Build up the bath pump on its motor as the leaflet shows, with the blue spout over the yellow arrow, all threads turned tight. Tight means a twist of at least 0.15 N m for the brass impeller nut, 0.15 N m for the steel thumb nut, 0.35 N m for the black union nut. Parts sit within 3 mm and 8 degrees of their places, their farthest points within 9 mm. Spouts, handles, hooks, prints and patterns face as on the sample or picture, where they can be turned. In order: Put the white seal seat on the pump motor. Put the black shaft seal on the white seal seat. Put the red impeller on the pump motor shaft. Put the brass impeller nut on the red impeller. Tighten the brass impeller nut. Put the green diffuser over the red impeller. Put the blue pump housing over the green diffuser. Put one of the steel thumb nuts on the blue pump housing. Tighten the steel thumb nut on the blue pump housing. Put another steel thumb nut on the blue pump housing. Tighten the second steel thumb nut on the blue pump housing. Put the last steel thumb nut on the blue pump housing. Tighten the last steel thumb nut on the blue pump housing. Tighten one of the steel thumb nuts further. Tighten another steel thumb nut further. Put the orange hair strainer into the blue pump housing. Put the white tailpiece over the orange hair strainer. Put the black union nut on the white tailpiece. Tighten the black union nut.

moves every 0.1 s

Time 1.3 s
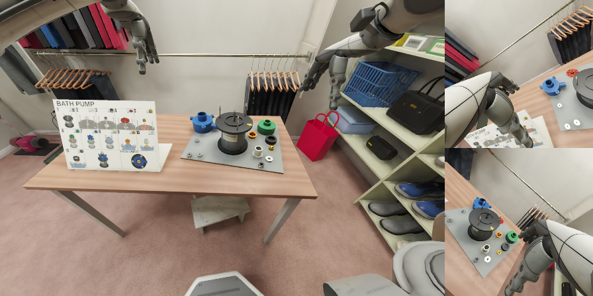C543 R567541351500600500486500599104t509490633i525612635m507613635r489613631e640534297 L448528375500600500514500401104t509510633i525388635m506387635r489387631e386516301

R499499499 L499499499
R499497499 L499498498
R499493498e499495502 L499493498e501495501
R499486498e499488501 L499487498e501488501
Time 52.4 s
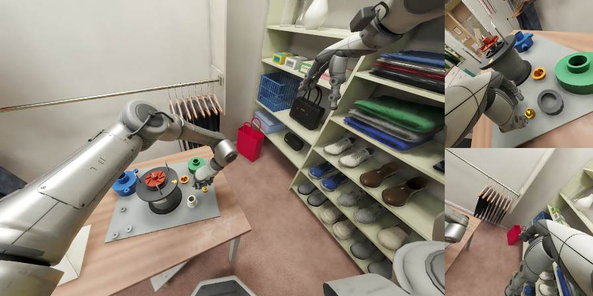C543 R567541350500600500486500599104t509490633i525612635m507613635r489613631e639534296 L480657354500600500595500530034t514474634i526424635m507424635r489457572e451552326

L499525499
L499522499
L499514499501500500500
hold
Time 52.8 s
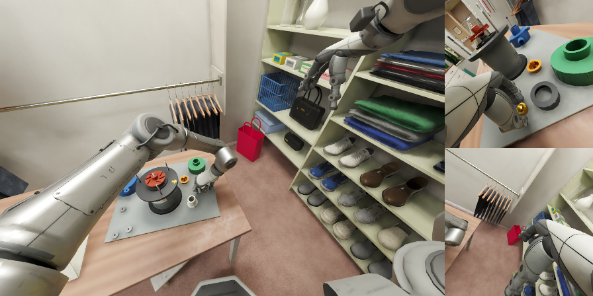C543 R567541350500600500486500599104t509490633i525612635m507613635r489613631e639534296 L480666354500600500595500530034t514474634i526424635m507424635r489457572e453560325

hold
hold
Lt500499500i500501500m500502500
Lt501495500i500505500m500505500
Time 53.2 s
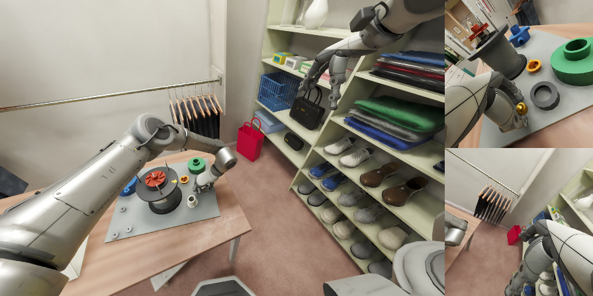C543 R567541350500600500486500599104t509490633i525612635m507613635r489613631e639534296 L480666354500600500595500530033t515474634i526425635m507425635r489457572e453560325

Lt501492500i500508500m500508500
Lt502490500i500510500m500510500
Lt500498500i500501500m500501500r500500499
Lt500493498i499502499m500503498r500500497
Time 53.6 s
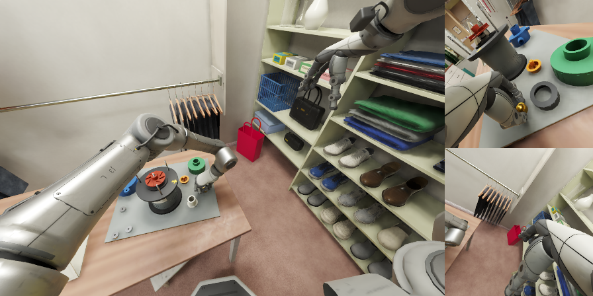C543 R567541350500600500486500599104t509490633i525612635m507613635r489613631e639534296 L480666354500600500595500530020t516468634i526432635m507431636r489457571e453560325

Lt501486496i499504498m500506497
Lt501484495i499507498m500508497r500500497
Lt501485496i499508498m500509497r500500497
Lt501485495m499510496r500500497
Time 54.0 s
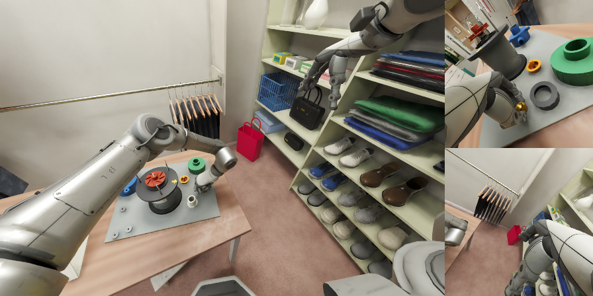C543 R567541350500600500486500599104t509490633i525612635m507613635r489613631e639534296 L480666354500600500595500530016t516465634i525433635m507432635r489457567e453560325

Lt500491498i499505499m499507498r500500497
Lt500490498r500500497
Lt500490497m500506498r500499497
L499497499t500489497r500499497
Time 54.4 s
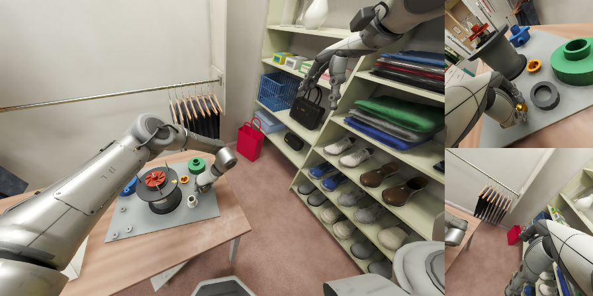C543 R567541350500600500486500599104t509490633i525612635m507613635r489613631e639534296 L480666354500600500595500530017t516466634i525433635m506433635r489456564e453560325

L499487499t500489497r500499497
L499475498t500490497r500499498
L499461499t500490497r500499498
L498452498500499500500t500489496r500498499
